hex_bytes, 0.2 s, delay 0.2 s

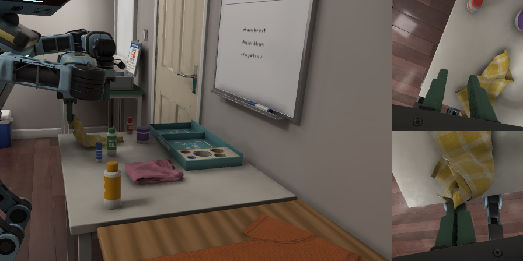R -468 352 1365, -7 99 13, 37 15 -92, 2. L -369 298 1527, 0 100 -1, 55 -1 -84, 29. Base. Camera 1248, 2 26 96, 100 -7 0

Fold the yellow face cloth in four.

800800800800800800FFF8598C98617F9805642BC9800800800
